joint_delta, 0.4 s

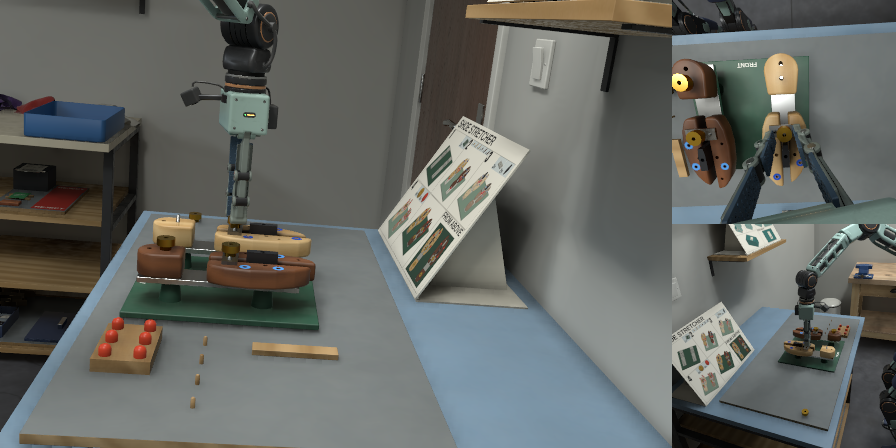R joints -16 55 36 78 -35 58 -134, 504 360 929, 0 -1 -100, -22 98 -1, 32. Torso joints 413. Base. Camera 546 -853 1229, 9 96 -25, 99 -7 10

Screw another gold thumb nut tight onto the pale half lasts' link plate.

R513508522498483508401481 B500500500
